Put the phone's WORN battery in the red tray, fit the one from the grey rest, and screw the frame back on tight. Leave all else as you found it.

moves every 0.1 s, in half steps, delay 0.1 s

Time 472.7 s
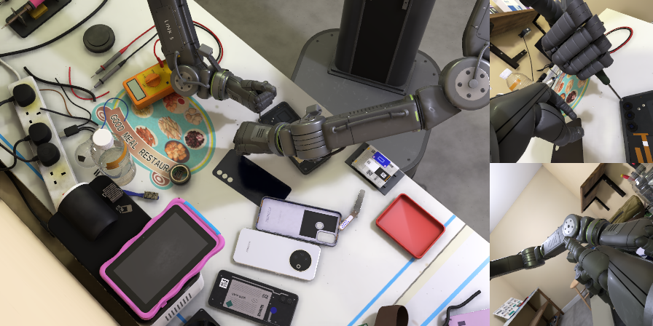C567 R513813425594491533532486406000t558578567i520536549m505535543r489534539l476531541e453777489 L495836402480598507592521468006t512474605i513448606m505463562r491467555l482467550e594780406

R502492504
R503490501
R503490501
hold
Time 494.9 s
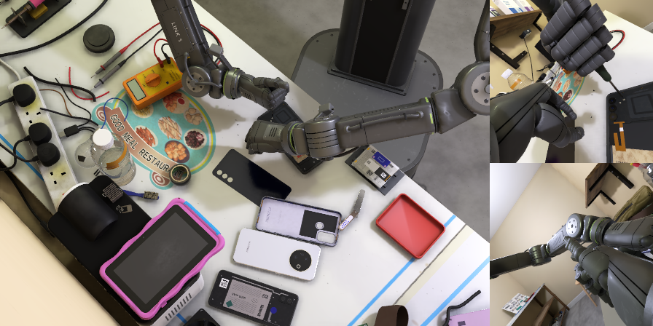C567 R519812427593490535534487407000t558578567i520536549m505535543r489534538l476531541e453777489 L501836402480598507592521468007t513475604i513447606m505463562r492466555l482467550e601781404

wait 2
R510496487498542501500
R513494473497586499500
R511494463498618501500
R505498459502626499500e538566621
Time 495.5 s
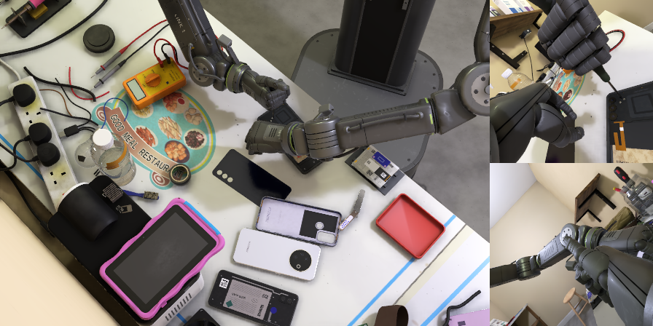C567 R521811421599489497496484401000t558578567i520536549m505535543r489534539l476531541e453780500 L501836402480598507592521468007t513475604i513447606m505463562r492466555l482467550e601781404

R496502460504628500500e579598621
R490504461504628500500e628630620
R477504466504630500500e678642608
R466506471504632498500e714636575
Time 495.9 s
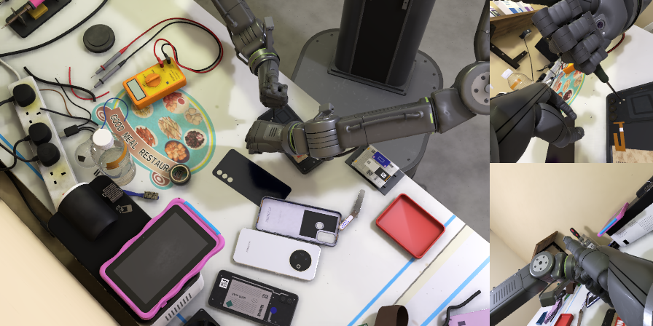C567 R519810412571488431430484430000t558578567i520536549m505535543r489534539l476531541e471799519 L501836402480598507592521468007t513475604i513447606m505463562r492466555l482467550e601781404

R458508478506634498500e730616531
R456508484506634498500
R455508491504634498500e708566439
R457508496504626498500e681542409
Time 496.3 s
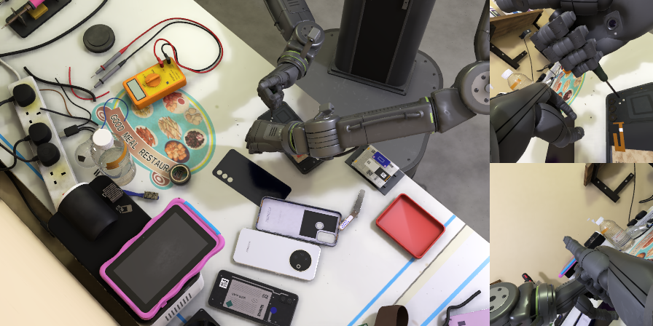C567 R509812407502489401401485499000t558578567i520536549m505535543r489534539l476531541e508816520 L501836402480598507592521468007t513475604i513447606m505463562r492466555l482467550e601781404

R474506500501590497500
hold
R497502503
hold
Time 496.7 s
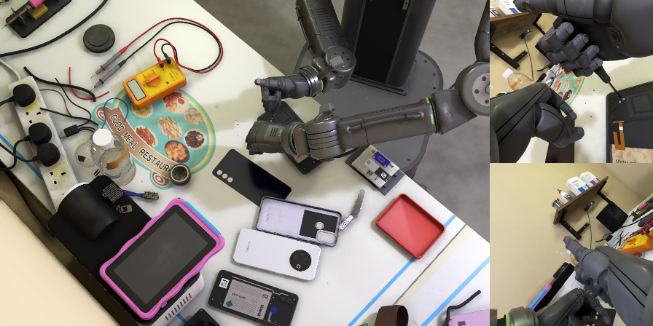C567 R504813407465490407408486537000t558578567i520536549m505535543r489534539l476531541e523819510 L501836402480598507592521468007t513475604i513447606m505463562r492466555l482467550e601781404

R499504503
R501504502
hold
R503502501
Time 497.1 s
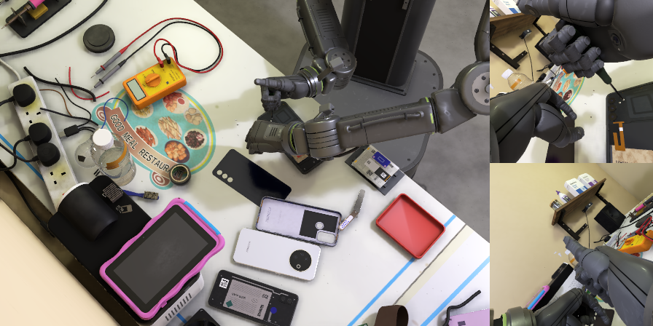C567 R504813407464490407408486537000t558578567i520536549m505535543r489534539l476531541e523819510 L501836402480598507592521468007t513475604i513447606m505463562r492466555l482467550e601781404

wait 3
R501502502
R502504504
hold
R502506504
R503508503500492500500
R508506503500482500500
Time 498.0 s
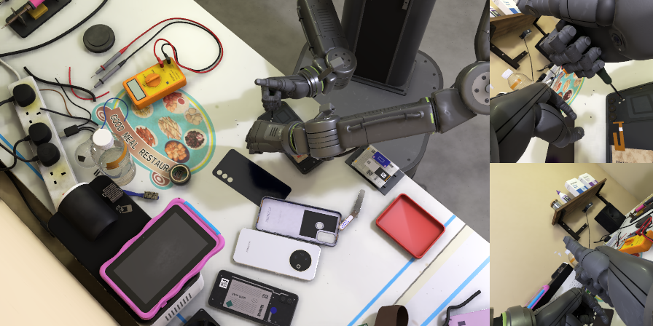C567 R504813407464490407408486537000t559578567i520536549m505535543r489534539l476531541e523819510 L501836402480598507592521468007t513475604i513447606m505463562r492466555l482467550e601781404

R512506502499470498500
R514506503497460499500
R517506504497452499500
R520506507497444499500
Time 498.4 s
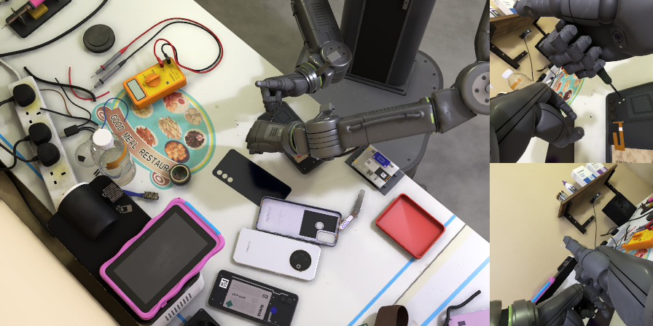C567 R506813407481491402403486520000t559578567i520536549m505535543r489534539l476531541e515818516 L501836402480598507592521468007t513475604i513447606m505463562r492466555l482467550e601781404

R524506510497434499500
R526506511497426499500e376464535
R528506514499422498500e362452523
R527506517499418498500
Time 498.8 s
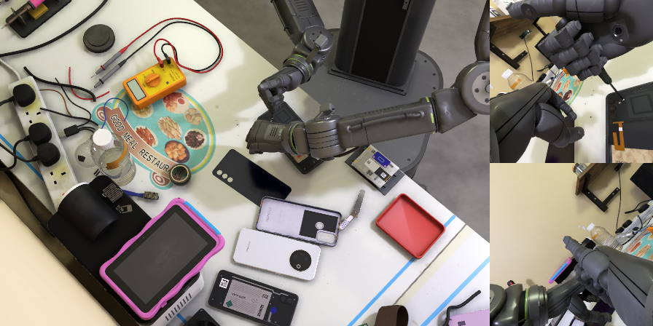C567 R511813408520491402403486482000t559578567i520536549m505535543r489534539l476531541e496813522 L501836402480598507592521468007t513475604i513447606m505463562r492466555l482467550e601781404

R526506520499416498500
R523506523499416498500
R519506525499418498500
R515506526499420498500
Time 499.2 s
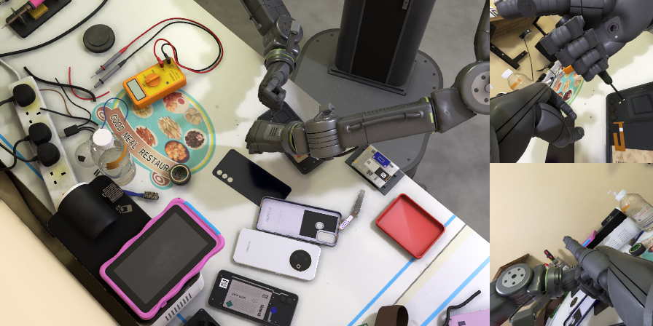C567 R517813411563490423422485439000t559578567i520536549m505535543r489534539l476531541e473800520 L501836402480598507592521468007t513475604i513447606m505463562r492466555l482467550e601781404

R513506525502426499500
R507508523502434499500
R505506522502442499500
R504506520501448497500
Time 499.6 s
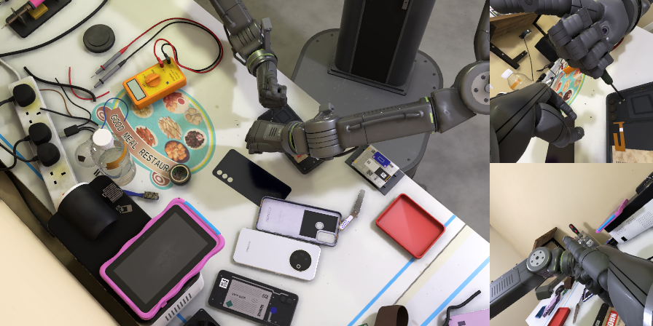C567 R520813416589491455454485413000t559578567i520536549m505535543r489534539l476531541e458788511 L501836402480598507592521468007t513475604i513447606m505463562r492466555l482467550e601781404

R501506519501450497500
R501506519501452497500
R500506520501452497500
R499506518501452497500
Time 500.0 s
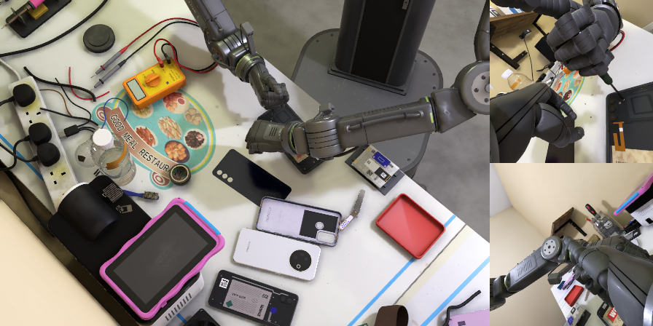C567 R521813420598491482480486403000t559578567i520536549m505535543r489534539l476531541e454781503 L501836402480598507592521468007t513475604i513447606m505463562r492466555l482467550e601781404

R497506519501452497500
R496506517502452499500
R496508517502452499500
R494506518502452499500
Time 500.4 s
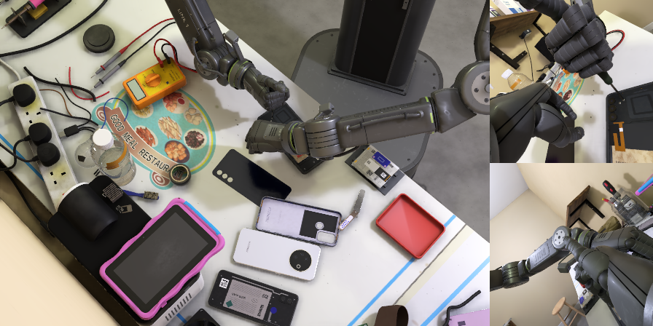C567 R521813423599491509508486401000t559578567i520536549m505535543r489534539l476531541e452778495 L501836402480598507592521468007t513475604i513447606m505463562r492466555l482467550e601781404

R494506516502458499500
R495506513501464497500
R497502508501476497500
R500498506
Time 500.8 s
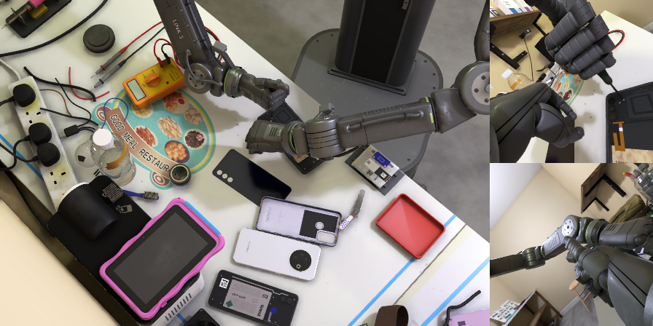C567 R520814426594491532531486406000t559578567i520536549m505535543r489534539l476531541e453778488 L501836402480598507592521468007t513475604i513447606m505463562r492466555l482467550e601781404

R502494504
R503490501
hold
hold
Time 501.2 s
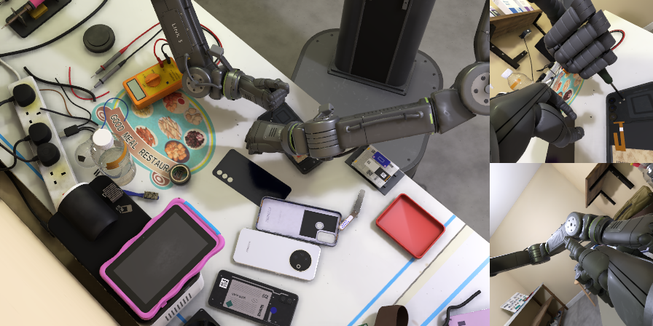C567 R519813427593491535534486407000t559578567i520536549m505535543r489534538l476531541e453777488 L501836402480598507592521468007t513475604i513447606m505463562r492466555l482467550e601781404

hold
hold
hold
R507496486500542500500
R512494471499586498500
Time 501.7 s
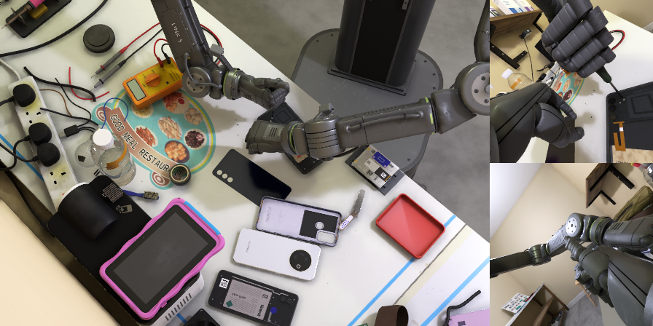C567 R519812426593490534533486407000t559578567i520536549m505535543r489534538l476531541e453777490 L501836402480598507592521468007t513475604i513447606m505463562r492466555l482467550e601781404

R509494464499618498500
R503498462502626499500e538564621
R497500462504628500500e575594622
R491504463504628500500e623626618
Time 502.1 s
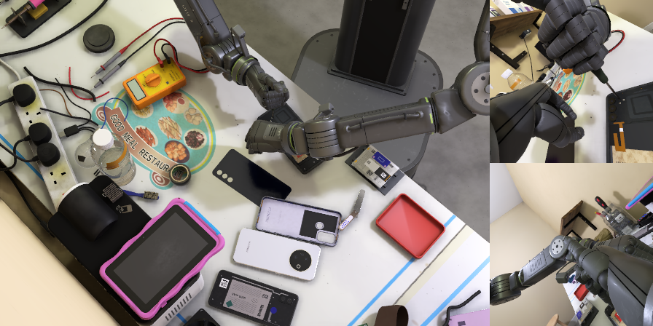C567 R520811417595488470468484407000t558578567i520536549m505535543r489534538l476531541e458787509 L501836403480598507592521468007t513475604i513447606m505463562r492466555l482467550e601781404

R480504467504630500500e670640604
R467506473504632500500e704636573
R458506478506634500500e722616533
R456508484506634498500
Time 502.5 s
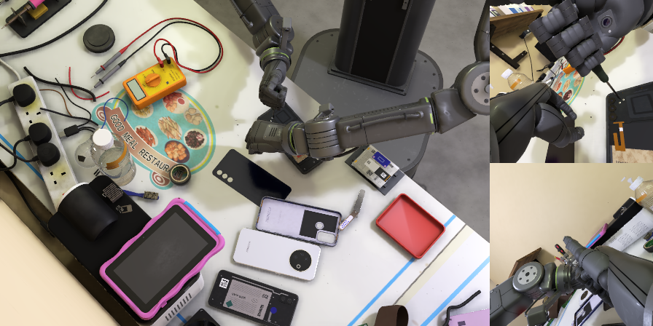C567 R515811409549488413413485453000t558578567i520536549m505535543r489534538l476531541e488809523 L501836402480598507592521468007t513475604i513447606m505463562r492466555l482467550e601781404

R455508491503632497500
R459508495503626497500
R474504500501590497500
R490504502
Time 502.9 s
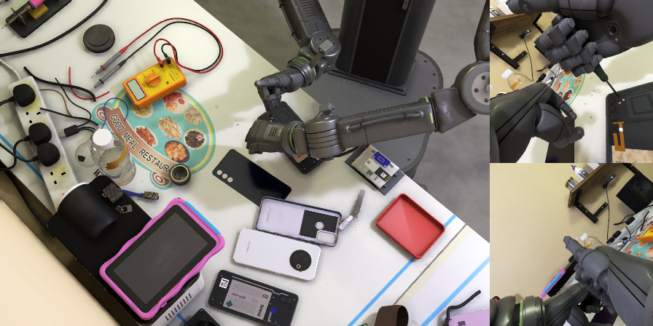C567 R505812407477489403404486525000t558578567i520536549m505535543r489534538l476531541e520818512 L501836402480598507592521468007t513475604i513447606m505463562r492466555l482467550e601781404

hold
R499504503
R499504503500502500500
R501504502
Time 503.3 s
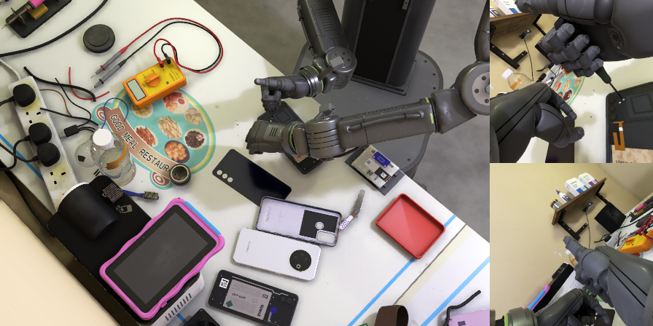C567 R504813407464490407408486537000t558578567i520536549m505535543r489534538l476531541e523818510 L501836402480598507592521468007t513475604i513447606m505463562r492466555l482467550e601781404

hold
hold
R501498502500500500500
R501494502
hold
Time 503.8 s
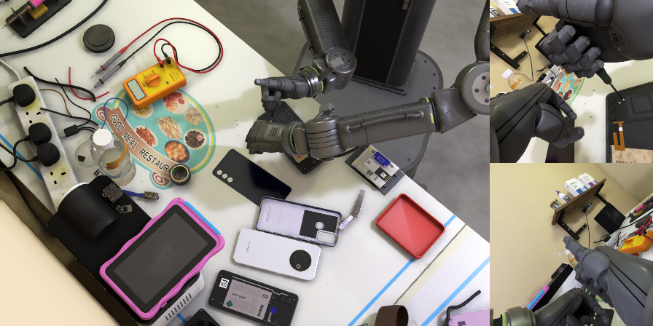C567 R504813407464490407408486537000t558578567i520536549m505535543r489534538l476531541e524818510 L501836402480598507592521468007t513475604i513447606m505463562r492466555l482467550e601781404

R501494502
hold
hold
hold
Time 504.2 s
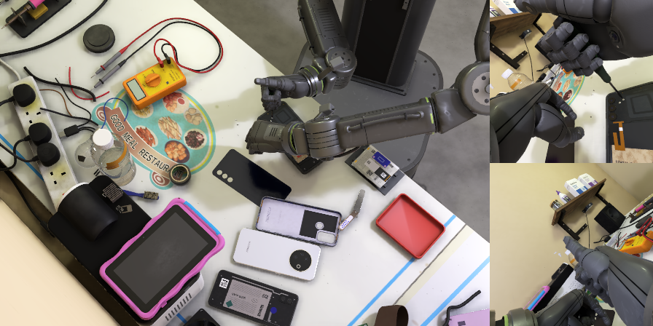C567 R504813407464490407408486537000t558578567i520536549m505535543r489534538l476531541e524818510 L501836402480598507592521468007t513475604i513447606m505463562r492466555l482467550e601781404

R501500502
R501502502
R501504502
R501504502
R501504502
hold
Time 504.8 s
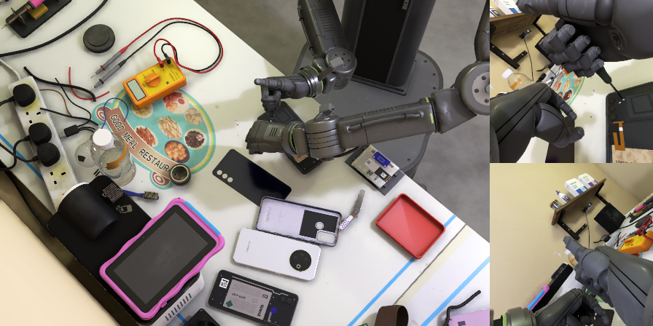C567 R504813407464490407408486537000t558578567i520536549m505535543r489534538l476531541e523818510 L501836402480598507592521468007t513475604i513447606m505463562r492466555l482467550e601781404

hold
R502502504
R502504504500498500500
R506504504500490500500
R508504503500482500500
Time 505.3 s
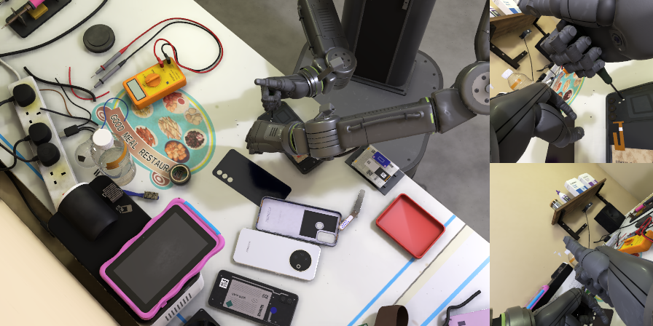C567 R504813408465490407408486536000t559578567i520536549m505535543r489534539l476531541e523818511 L501836402480598507592521468007t513475604i513447606m505463562r492466555l482467550e601781404

R512504502498470501500e454498526
R513504501497462499500e440494532
R519504503497452499500
R520504507499444498500
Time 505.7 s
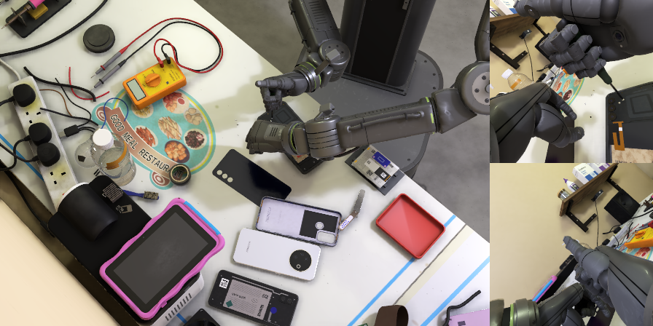C567 R507813407485490402402486516000t559578567i520536549m505535543r489534539l476531541e514818516 L501836402480598507592521468007t513475604i513447606m505463562r492466555l482467550e601781404

R523504508500434500500
R526504511500428500500
R528504514498422501500
R527504517497418499500
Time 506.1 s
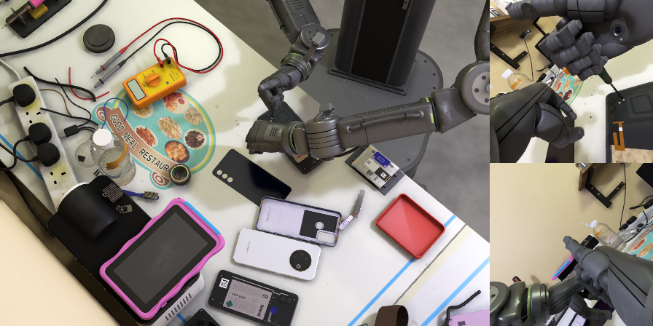C567 R512813408525490404404486477000t559578567i520536549m505535543r489534539l476531541e496812523 L501836402480598507592521468007t513475604i513447606m505463562r492466555l482467550e601781404

R526504520499416498500
R522504521499416498500
R521504524500418500500
R517506525502420499500
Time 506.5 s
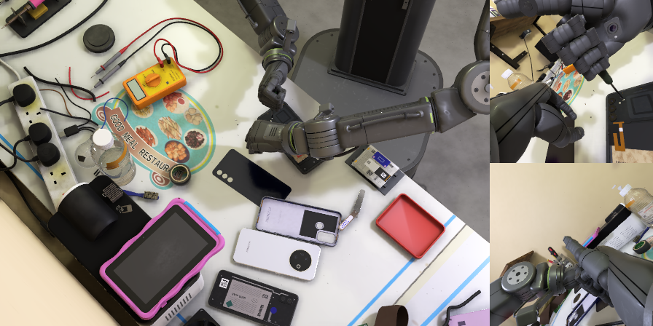C567 R518813412567490427426485434000t559578567i520536549m505535543r489534538l476531541e473801520 L501836402480598507592521468007t513475604i513447606m505463562r492466555l482467550e601781404

R513506525502426499500
R507506523502434499500
R505504522502442499500
R504504520501448497500
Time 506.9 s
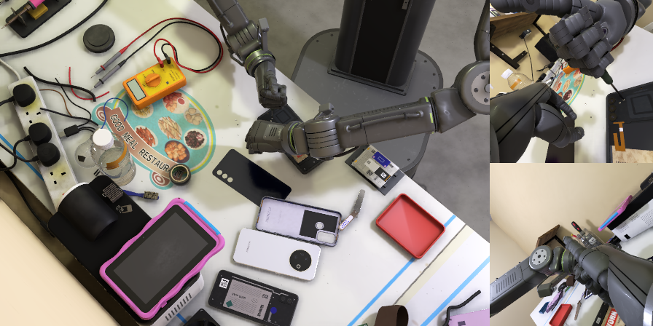C567 R520813416590491458457485411000t559578567i520536549m505535543r489534539l476531541e459788511 L501836402480598507592521468007t513475604i513447606m505463562r492466555l482467550e601781404

R503504518501450497500
R501506519501452497500
R501506517502452499500
R499506518502452499500
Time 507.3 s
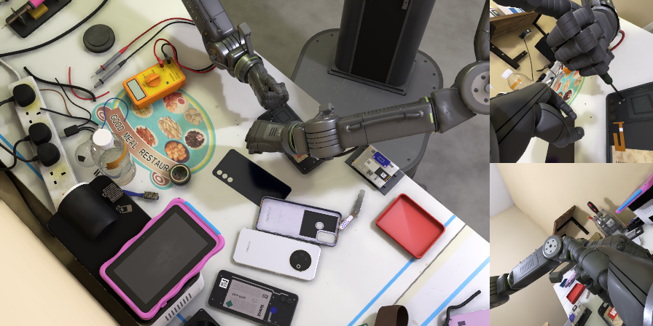C567 R521813420598491485484485402000t559578567i520536549m505535543r489534539l476531541e454782503 L501836402480598507592521468007t513475604i513447606m505463562r492466555l482467550e601781404

R499504518501452497500
R497504519501452497500
R496504517501452497500
R496506517502452499500
